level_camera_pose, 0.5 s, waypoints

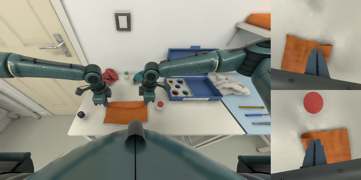R 60 429 294, -2 100 -1, 6 -1 -100, 2. L -162 430 280, 0 100 0, -5 0 100, 2. Base. Head 0 48. Camera 489, 0 74 67, 100 0 0
R515607324498600499506499400002 L460607320500600500495500600002 B500500500 E500500

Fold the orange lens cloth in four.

R515614316498600499507499400000 L460614312501600500494500600000 E499500
